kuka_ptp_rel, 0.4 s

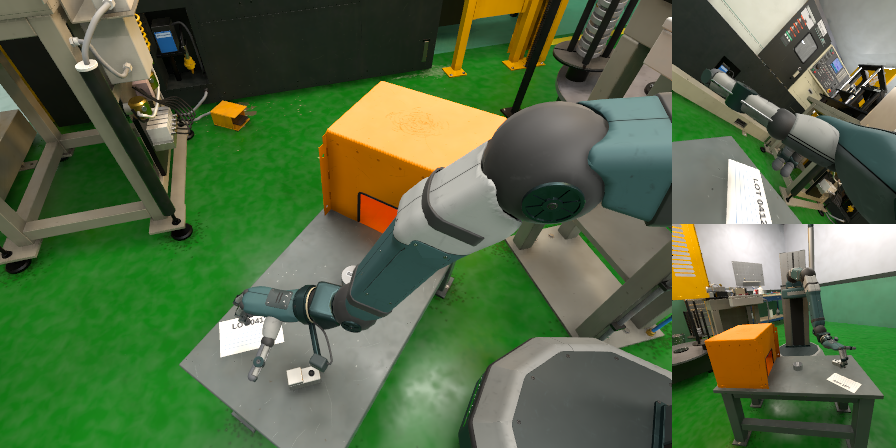R joints -17 93 66 -48 0, 727 214 76, 50 15 -85, 82 24 52, 17, tips 122 16 47, 20 47 121, 4 48 120. Torso joints 487. Camera 402 385 722, 36 -54 -76, -85 -52 -4

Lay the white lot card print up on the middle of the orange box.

PTP_REL {A1 -0.02, A2 3.49, A3 -5.51, A4 2.18, A5 -0.28}
GRIP(14.0)
SET_thumb({thumb_x 0.6, thumb_y 1.1, thumb_z -1.7})
